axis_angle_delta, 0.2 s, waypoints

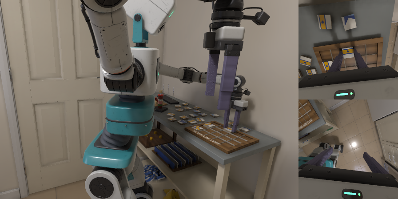R 312 -311 318, 0 0 -100, 0 -100 0, 128. L 551 199 31, 0 0 -100, 59 -81 0, 44. Base. Camera 177 -799 433, -8 96 -26, 100 9 4

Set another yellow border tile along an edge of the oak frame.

left position: 0.0 0.0 -0.1; rotation: -0.04 -0.60 -0.80 0.1; gripper: 5.9
base: 0.0 0.0 0.0
